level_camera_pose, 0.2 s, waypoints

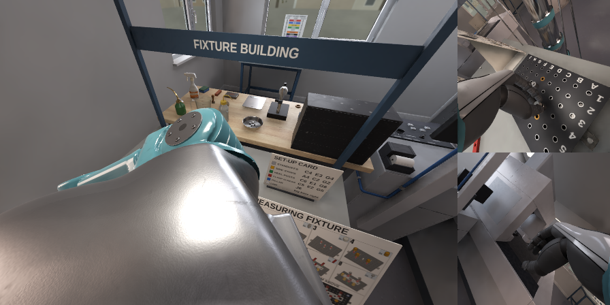R 522 286 -270, 56 83 9, 81 -57 14, 26, tips 15 26 125, 24 67 125, 6 67 126. L -181 665 335, -16 99 4, -80 -15 59, 7, tips 15 -35 125, 24 -54 125, 6 -59 126. Base. Head 80 46. Camera 734, 0 71 70, 100 0 0
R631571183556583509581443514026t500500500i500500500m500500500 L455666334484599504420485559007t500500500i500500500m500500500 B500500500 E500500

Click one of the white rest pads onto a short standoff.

L455666333480598505421481558000t500492498i499501500m500506497 E499500
